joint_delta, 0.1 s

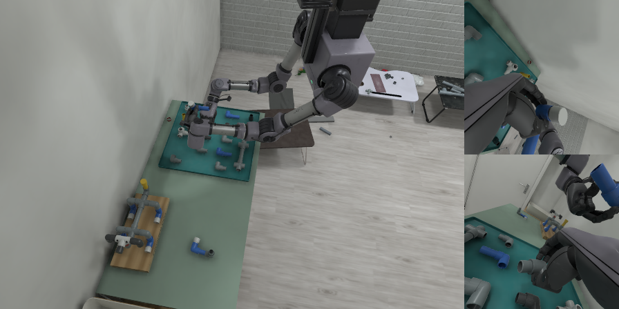R joints 13 -3 84 50 -74 -65, 514 -83 124, 9 34 -94, 45 83 34, 26, tips 15 25 124, 22 64 124, 5 68 125, -12 41 57, -27 39 52. L joints 37 -8 62 65 -86 65, 591 -52 316, -31 -92 22, -49 36 79, 26, tips 10 -27 123, 22 -66 126, 5 -71 127, -12 -43 55, -28 -41 51. Torso joints 586. Base. Camera 555 1012 1428, -9 -57 -82, -99 11 3

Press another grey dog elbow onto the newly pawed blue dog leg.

R507502485641474379485t501517495i500494498m500490496r500500500l500500500 L489509508582524516485t504481495i500508498m500512496r500500500l500500500
